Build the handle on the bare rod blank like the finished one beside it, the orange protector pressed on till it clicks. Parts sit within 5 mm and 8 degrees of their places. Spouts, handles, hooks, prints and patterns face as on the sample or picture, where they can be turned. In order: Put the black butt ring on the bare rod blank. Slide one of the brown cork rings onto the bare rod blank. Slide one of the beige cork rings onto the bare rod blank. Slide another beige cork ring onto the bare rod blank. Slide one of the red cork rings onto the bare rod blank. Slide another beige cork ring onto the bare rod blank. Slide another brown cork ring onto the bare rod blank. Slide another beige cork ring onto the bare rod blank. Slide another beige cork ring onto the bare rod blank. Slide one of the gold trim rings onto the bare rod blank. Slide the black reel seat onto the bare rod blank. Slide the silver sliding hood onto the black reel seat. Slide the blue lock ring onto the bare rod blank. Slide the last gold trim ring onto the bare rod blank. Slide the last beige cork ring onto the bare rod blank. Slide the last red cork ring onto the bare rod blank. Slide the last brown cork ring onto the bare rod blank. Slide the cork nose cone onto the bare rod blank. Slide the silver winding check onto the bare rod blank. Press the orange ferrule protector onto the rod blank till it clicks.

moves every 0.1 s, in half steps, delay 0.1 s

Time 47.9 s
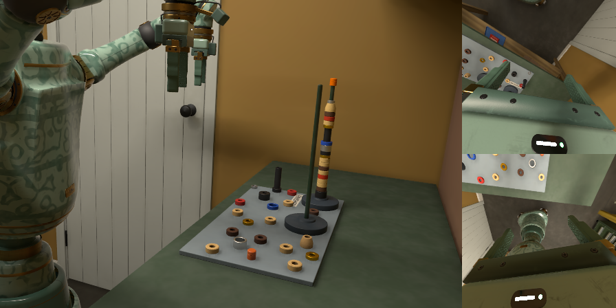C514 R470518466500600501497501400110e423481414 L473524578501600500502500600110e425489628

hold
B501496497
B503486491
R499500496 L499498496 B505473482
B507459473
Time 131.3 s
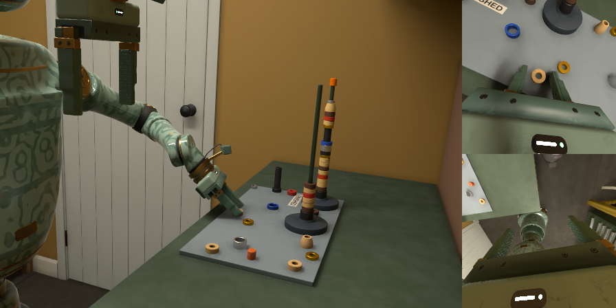C514 R456518385500600501472501404110e398481346 L508600513573568493489501401046e430553578

hold
L500500500500500500471
hold
hold
hold
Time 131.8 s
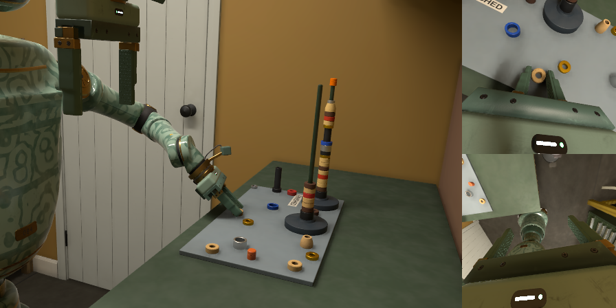C514 R456518385500600501472501404110e398481346 L508600513573568493489501401028e430553578

L500494500
L503476497
L507454496
L516430494
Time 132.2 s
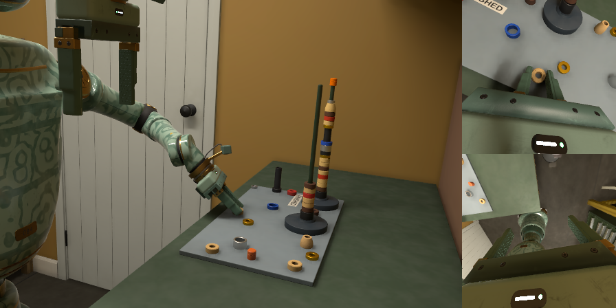C514 R456518385500600501472501404110e398481346 L509598513573568493489501401027e431553578

L523412491
L531402487e530492483
L534402484
L535400486
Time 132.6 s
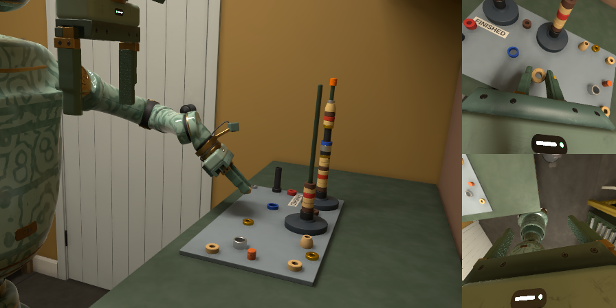C514 R456518385500600500472501404110e398481346 L513581511573568493489501401027e435550577

L535398486
L537398485
L537400485
L537400485
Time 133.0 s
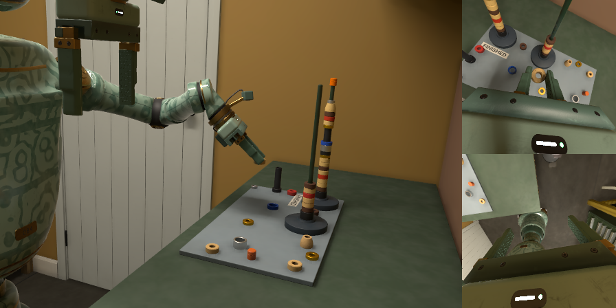C514 R456518385500600500472501404110e398481346 L520561508573568493489501401027e444547570

L537402485
L538402486
L540398485
L538398483
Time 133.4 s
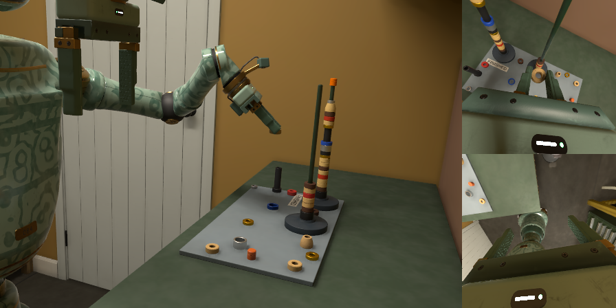C514 R456518385500600500472501404110e398481346 L528540505573568493489501401027e455540561

L537400485
L535404486
L535408486
L528426490
